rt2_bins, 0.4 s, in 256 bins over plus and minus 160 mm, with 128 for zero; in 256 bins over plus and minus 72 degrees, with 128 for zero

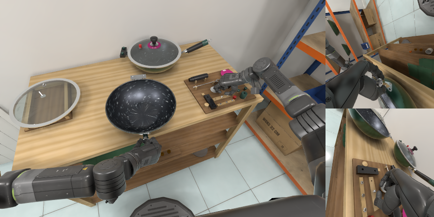R 562 -408 36, 12 -3 -99, 50 86 4, 4, tips 18 33 106, 18 61 108, 6 43 74, -10 40 66, -21 39 59. L 336 0 88, 88 0 -47, 18 92 34, 18, tips 15 -28 124, 24 -59 125, 7 -64 125, -10 -43 56, -22 -42 51. Base. Head -10 52. Camera 66 -15 631, 60 -11 -79, -17 -98 0

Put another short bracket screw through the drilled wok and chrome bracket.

0 129 128 113 128 128 128 241 128 128 128 128 128 128 128 128 128 128 128 128 128 128 128 128 128 128 128 128 128 247 129 128 129 128 128 128 127 128 128 128 128 128 128 128 128 128 128 128 128 128
